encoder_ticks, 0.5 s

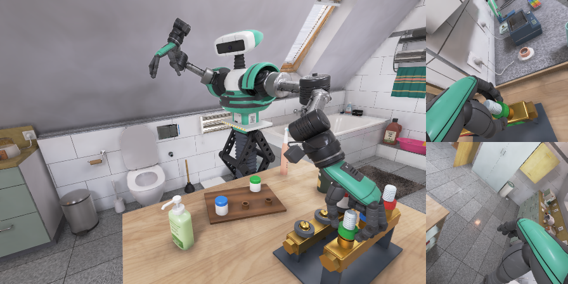R joints 121 18 -78 91 -96 100 -108, 429 31 1396, 0 0 -100, 100 0 0, 96, tips 15 -12 123, 21 106 124, 4 106 125, -13 107 122, -28 104 102. L joints 50 88 -57 58 56 -75 83, 305 807 1075, 1 0 -100, 26 -96 0, 26, tips 15 -25 124, 24 -67 125, 6 -67 125, -9 -40 61, -21 -40 55. Torso joints 396. Base. Camera 678 972 1393, -41 -85 -34, -89 46 -7
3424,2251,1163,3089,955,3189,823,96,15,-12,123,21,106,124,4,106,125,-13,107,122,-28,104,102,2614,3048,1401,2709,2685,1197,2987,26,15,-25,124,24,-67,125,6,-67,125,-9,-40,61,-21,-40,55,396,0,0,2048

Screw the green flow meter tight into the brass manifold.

3424,2251,1163,3089,954,3189,823,96,15,-12,123,21,106,124,4,106,125,-13,107,122,-28,104,102,2658,3200,1212,2781,3077,1590,2335,11,15,-33,122,23,-64,125,6,-64,124,-10,-42,57,-21,-41,52,396,0,0,2048
